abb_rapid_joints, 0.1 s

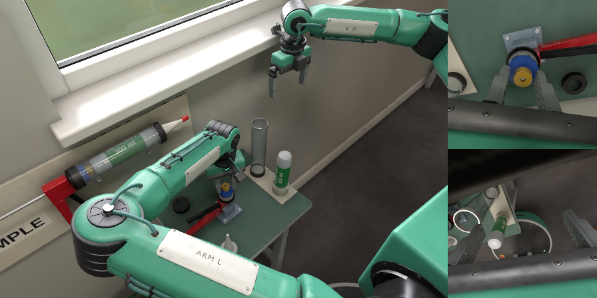R joints 107 27 -92 82 -76 97 -125, 648 -126 319, 0 0 -100, 0 -100 0, 110. L joints 103 38 -111 105 96 -74 -132, 568 167 129, 0 -1 -100, 28 96 0, 35. Torso joints 494. Base. Camera 98 443 844, 60 -36 -71, -55 -83 -5
T_ROB_R: MoveAbsJ [106.8,27.5,-92.3,82.2,-76.1,97.3,-124.7], vmax, fine, tool0;
T_ROB_R: g_MoveTo 110.0;
T_ROB_L: MoveAbsJ [102.5,38.0,-111.5,105.0,95.9,-73.8,-131.7], vmax, fine, tool0;
T_ROB_L: g_MoveTo 35.5;
Set_torso [493.6];
Set_base [0.0,0.0,0.0];

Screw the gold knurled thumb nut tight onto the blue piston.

T_ROB_L: MoveAbsJ [103.3,37.7,-112.5,105.1,96.3,-73.3,-101.7], vmax, fine, tool0;
Set_base [0.1,-0.1,0.0];
